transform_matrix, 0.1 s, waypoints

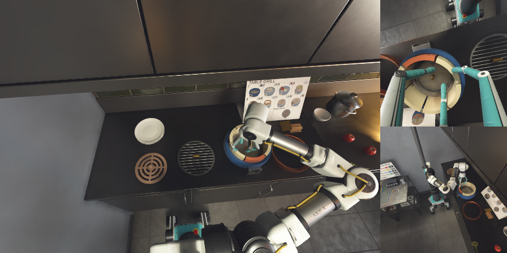R 440 -326 1074, 1 -7 -100, 69 73 -4, 49, tips 0 -31 199, 26 16 199, -27 15 199. Base. Head -6 56. Camera 85 -18 1852, 55 -5 -83, -10 -100 -1
matrix: -0.727 0.687 0.012 0.440 0.684 0.725 -0.073 -0.326 -0.059 -0.044 -0.997 1.074; gripper: 0.049; thumb: 0.000 -0.031 0.199; index: 0.026 0.016 0.199; middle: -0.027 0.015 0.199
base: 0.000 0.000 0.000
head: -0.100 0.980

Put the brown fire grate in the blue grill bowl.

matrix: -0.727 0.686 0.011 0.439 0.684 0.727 -0.061 -0.273 -0.050 -0.037 -0.998 1.073; thumb: 0.000 -0.032 0.199; middle: -0.027 0.015 0.200
head: -0.098 0.978
